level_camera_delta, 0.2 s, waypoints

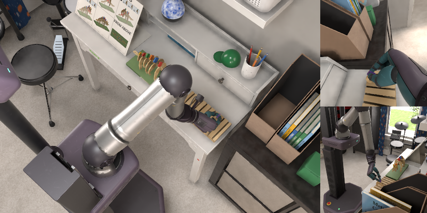R 235 1371 618, 55 61 56, 61 17 -78, 0, tips 15 39 124, 17 54 125, 6 45 64, -10 42 57, -22 42 51. Base. Camera 1509, -1 90 44, 100 1 0

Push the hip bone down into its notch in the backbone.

R390450610500500501501t501510496i502489496m500500499r499501499l500500499 B501500500
